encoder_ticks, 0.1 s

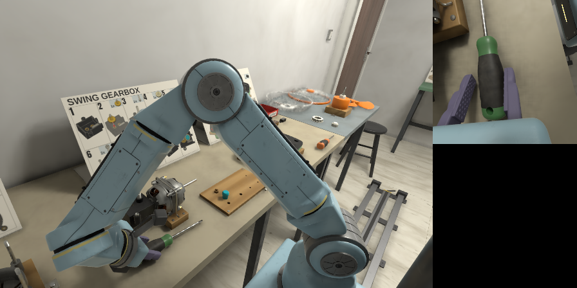R joints -31 39 29 109 -64 98 -35, 347 255 19, -5 -68 -74, -100 7 0, 43. Torso joints 365. Base. Camera 16 458 509, 57 -67 -47, -73 -68 7
1690,2494,2380,3290,1316,3162,1652,43,365,0,0,2048

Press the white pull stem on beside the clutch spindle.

1689,2493,2380,3288,1316,3164,1651,43,365,0,0,2048
